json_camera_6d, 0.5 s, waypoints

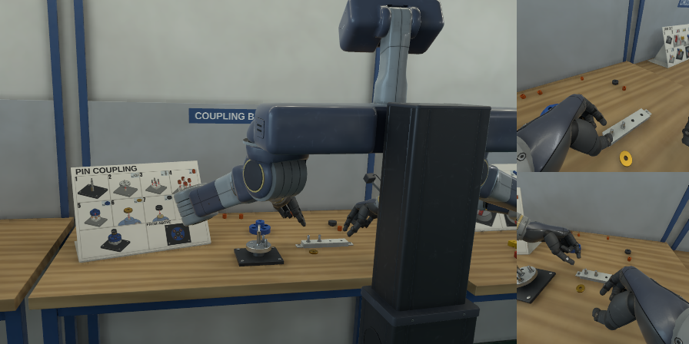R 284 183 1378, -57 81 11, -10 -21 97, 15, tips 15 26 125, 15 68 125, 6 43 74, -10 40 66, -21 40 59. L 148 164 1468, 53 83 18, -3 23 -97, 8, tips 15 -30 124, 15 -63 126, 6 -43 74, -10 -40 66, -22 -39 60. Base. Camera 548, 3 -98 -20
{"right": {"position": [0.284, 0.183, 1.378], "rotation": [-0.814, -0.546, -0.201, -0.101, -0.207, 0.973], "gripper": 0.015, "thumb": [0.015, 0.026, 0.125], "index": [0.015, 0.068, 0.125], "middle": [0.006, 0.043, 0.074], "ring": [-0.010, 0.040, 0.066], "little": [-0.021, 0.040, 0.059]}, "left": {"position": [0.148, 0.164, 1.468], "rotation": [0.844, -0.514, -0.151, -0.035, 0.229, -0.973], "gripper": 0.008, "thumb": [0.015, -0.030, 0.124], "index": [0.015, -0.063, 0.126], "middle": [0.006, -0.043, 0.074], "ring": [-0.010, -0.040, 0.066], "little": [-0.022, -0.039, 0.060]}, "base": [0.000, 0.000, 0.000]}

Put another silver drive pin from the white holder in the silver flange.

{"right": {"position": [0.294, 0.206, 1.382], "rotation": [-0.818, -0.541, -0.194, -0.096, -0.204, 0.974], "gripper": 0.014, "thumb": [0.015, 0.026, 0.125], "index": [0.015, 0.068, 0.125], "middle": [0.006, 0.043, 0.074], "ring": [-0.010, 0.040, 0.065], "little": [-0.021, 0.039, 0.059]}, "left": {"position": [0.195, 0.193, 1.503], "rotation": [0.826, -0.488, -0.283, -0.189, 0.234, -0.954], "gripper": 0.007, "thumb": [0.015, -0.030, 0.124], "index": [0.015, -0.063, 0.126], "middle": [0.006, -0.043, 0.075], "ring": [-0.010, -0.040, 0.066], "little": [-0.021, -0.039, 0.060]}, "base": [0.000, 0.000, 0.000]}
